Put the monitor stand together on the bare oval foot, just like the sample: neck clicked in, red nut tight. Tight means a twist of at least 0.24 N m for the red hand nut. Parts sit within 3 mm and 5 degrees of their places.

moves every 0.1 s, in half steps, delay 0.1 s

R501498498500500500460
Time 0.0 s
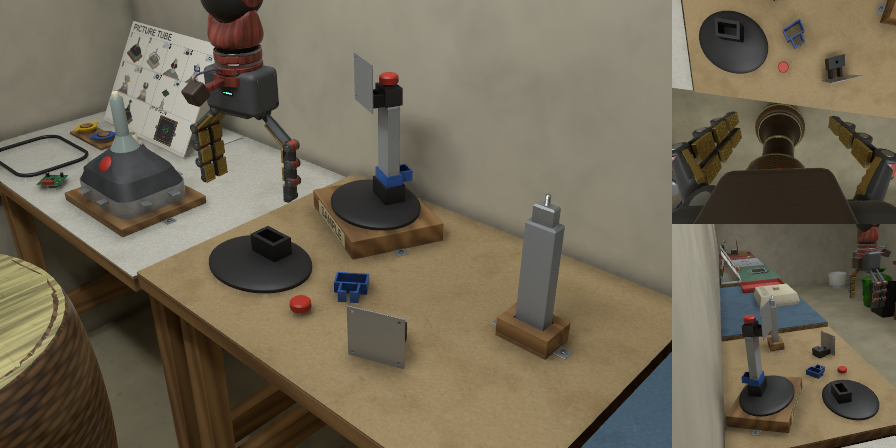C529 R467609478500600500582500443132e419461427

R508496500500504500460
R519494505500510500460
R544490512500520500500
R569490520500532500460
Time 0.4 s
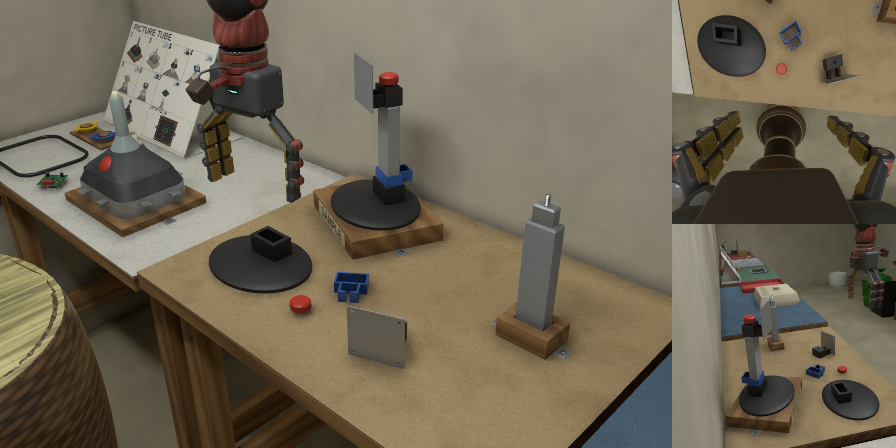C529 R471608479500600499578500437122e422462428

R594488527500542500460
R608486530500548500460
R614484530501550498466
R613484528501552498500
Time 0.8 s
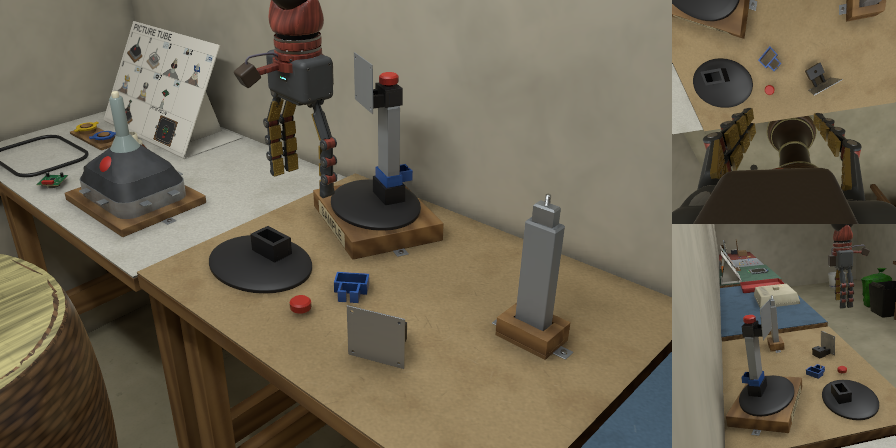C529 R491606485499600499554500416086e433468433

R613486526501552498500
R614486522501554498500
R615488518501554496500
R617490512501556496500
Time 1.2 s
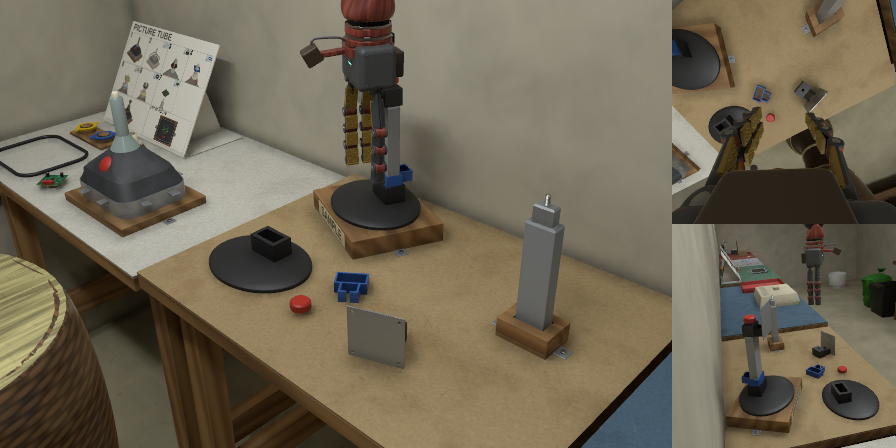C529 R515604490499600499520499402070e446476437

R616492506501556498500
R616494500501558498500
R616498491501558498500
R615500481501560496500
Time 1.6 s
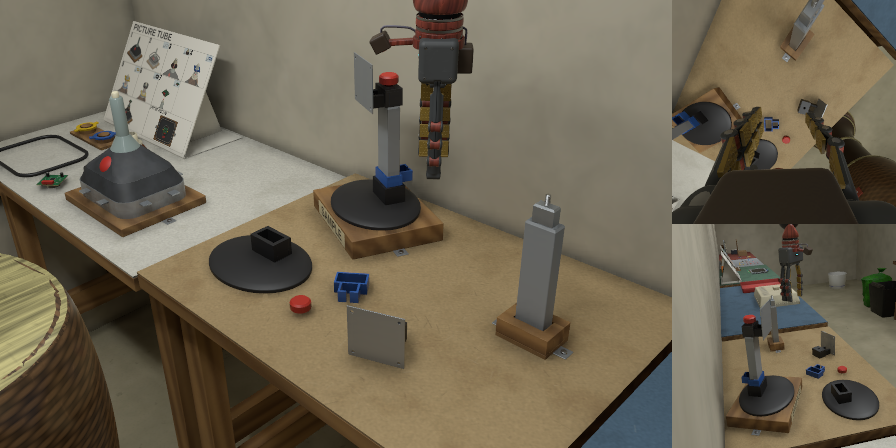C529 R539603490499600499479499402070e460488439

R611502469501560496500
R606504458501558496500
R593508452501552498500
R577510452501544498500
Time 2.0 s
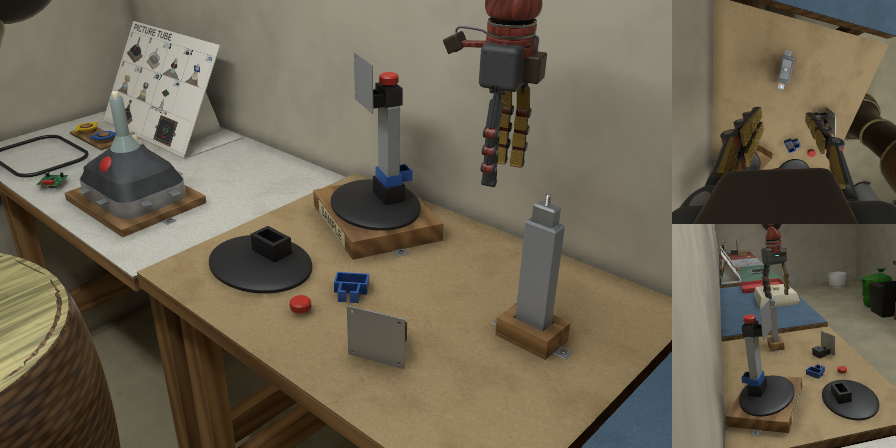C529 R561604482499600499442499418070e473501436

R552508460501534498500
R530504471501522496500
R512498485501510496500
hold
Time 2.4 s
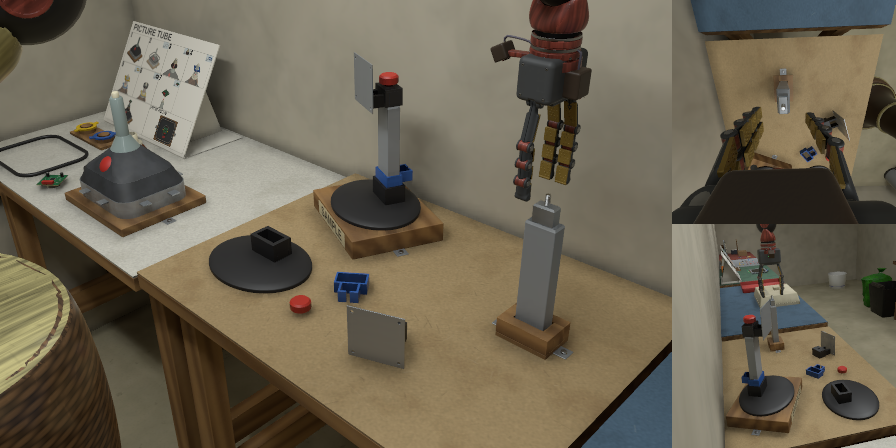C529 R569606476500600500429500430070e477506434

hold
hold
hold
hold
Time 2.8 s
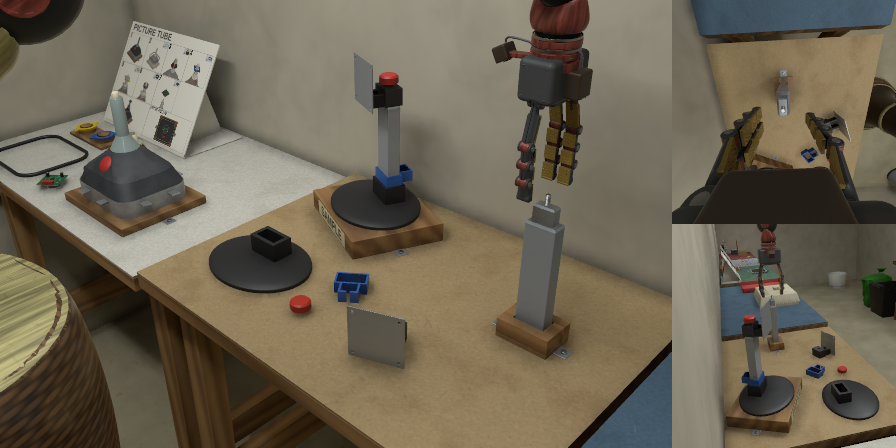C529 R570606476500600500429500430070e477506434

hold
R492492498
hold
hold
hold
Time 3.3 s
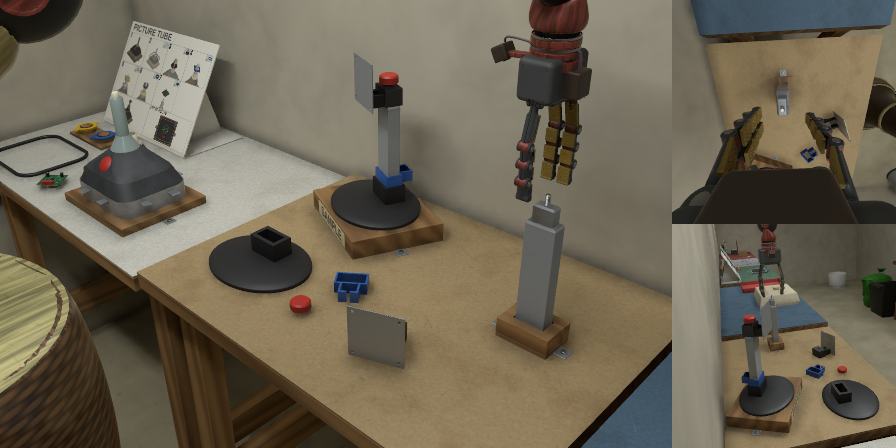C529 R569606475500600500429500430070e477505433

R499506498500500500472
R501518496
R506542493
R509562490
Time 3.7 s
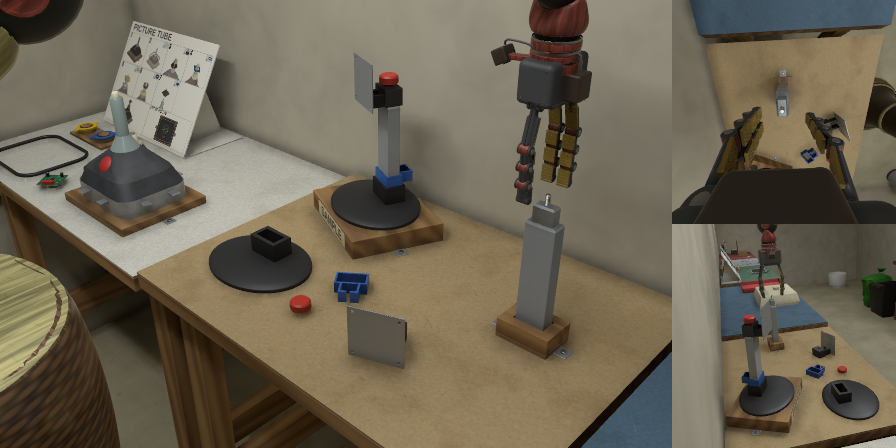C529 R570609475500600500429500429070e478508434

R507578489
R504580493500500500500
R501572498
R496562499500500500486
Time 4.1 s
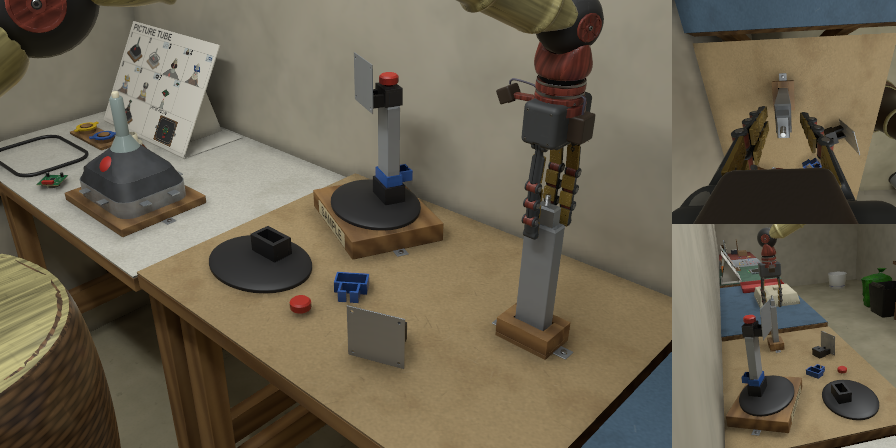C529 R572625474499600500429499430044e482518434

R496542499501500498500
R496524499
R496508499
hold
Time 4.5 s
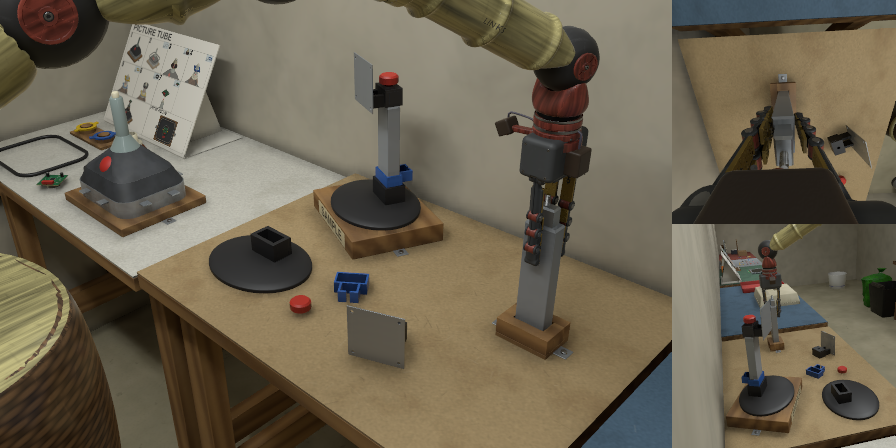C529 R572633474499600500429499430034e483521435

hold
R496496499500500500478
hold
hold
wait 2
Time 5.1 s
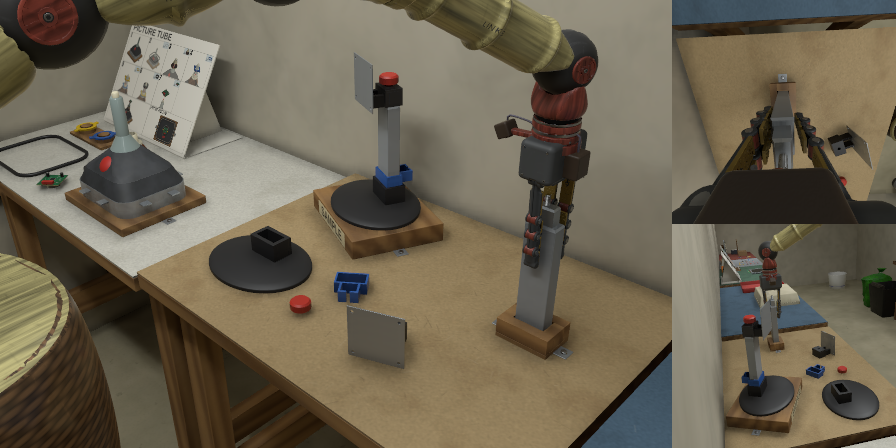C529 R572634474499600500429499430033e483521435

hold
hold
hold
hold
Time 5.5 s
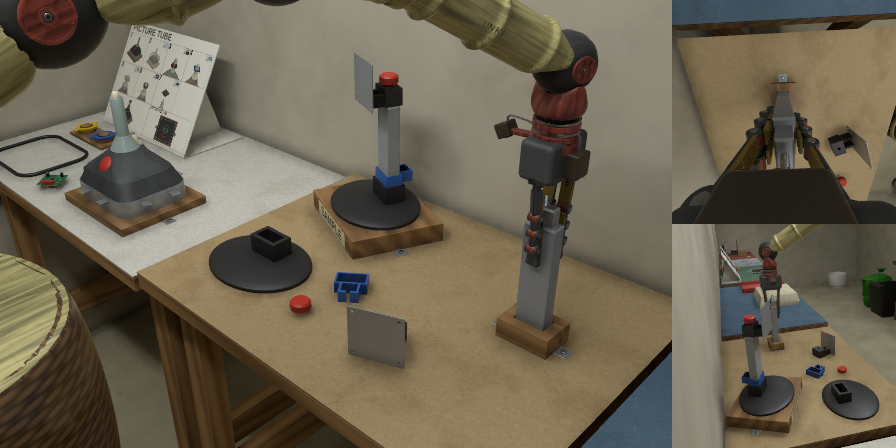C529 R572634474499600500429499430026e483521435

hold
hold
hold
R498484499
R496468499
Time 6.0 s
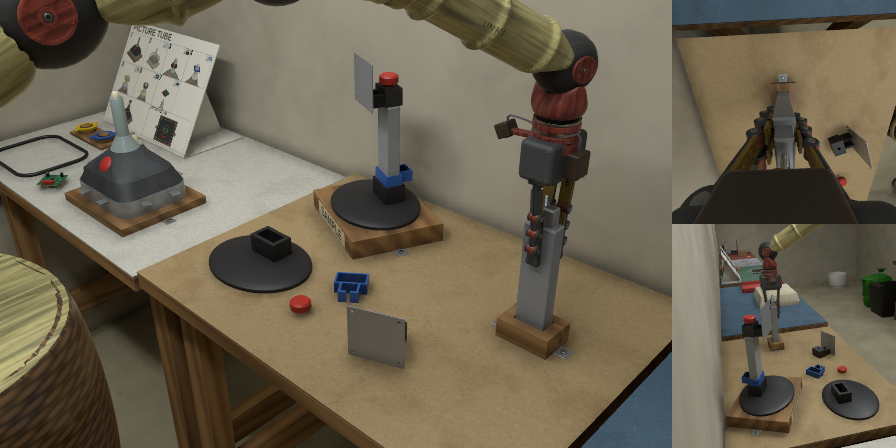C529 R572633474499600500429499430025e483521435

R488444505
R474432512
R447438527
R423456542
